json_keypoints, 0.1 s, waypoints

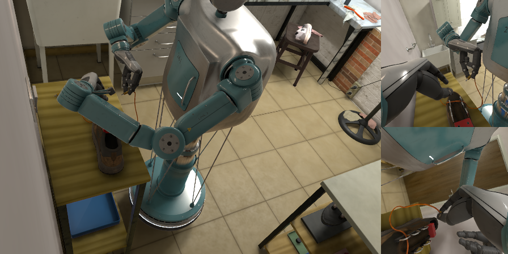R 323 -6 235, 28 47 -84, -49 82 30, 0, tips 16 38 124, 17 55 125, 6 45 63. L 417 28 263, -51 -15 -84, -2 99 -17, 6, tips 15 -32 125, 15 -62 126, 6 -43 74. Base. Camera 604 781 1010, -42 -54 -73, -89 38 23
{"right": {"points": [290.0, -62.6, 336.0, 327.9, -14.4, 232.3, 318.2, 2.0, 238.3], "thumb": [15.6, 37.6, 124.0], "index": [16.6, 55.5, 125.2], "middle": [6.4, 45.3, 62.6]}, "left": {"points": [478.6, 46.1, 364.5, 416.8, 40.3, 261.0, 417.3, 14.8, 265.4], "thumb": [14.7, -31.8, 124.9], "index": [15.5, -62.2, 125.8], "middle": [6.3, -43.2, 73.7]}, "base": [0.0, 0.0, 0.000]}

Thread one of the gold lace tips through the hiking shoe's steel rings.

{"right": {"points": [303.9, -52.8, 316.5, 330.9, -16.8, 204.8, 322.5, 0.9, 210.3], "thumb": [17.1, 47.5, 120.9], "index": [18.0, 46.1, 121.9], "middle": [6.3, 45.3, 62.5]}, "left": {"points": [485.6, 28.8, 341.8, 432.5, 38.8, 233.8, 432.1, 13.2, 234.7], "thumb": [14.9, -32.2, 124.4], "index": [14.9, -61.9, 125.7], "middle": [6.3, -43.3, 73.9]}, "base": [0.6, -0.1, 0.000]}
